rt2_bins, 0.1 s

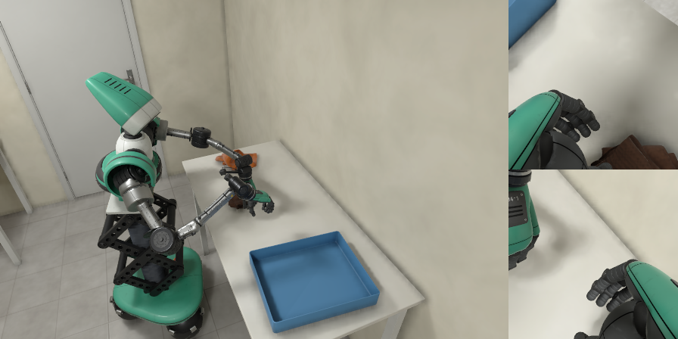R 544 -285 160, 0 0 -100, 88 47 0, 41, tips 15 19 124, 21 74 125, 4 75 125, -12 75 121, -28 77 109. L 502 -95 63, -4 41 -91, -11 91 41, 40, tips 15 -19 124, 21 -75 125, 4 -74 125, -13 -75 122, -28 -77 109. Base. Camera 375 -1350 1123, 12 81 -57, 99 -16 -3

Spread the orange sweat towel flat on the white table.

0 128 128 128 128 128 128 148 128 128 128 128 128 128 128 128 128 128 128 128 128 128 128 128 127 137 124 125 137 148 128 128 128 128 128 128 128 128 128 128 128 128 128 128 128 128 128 128
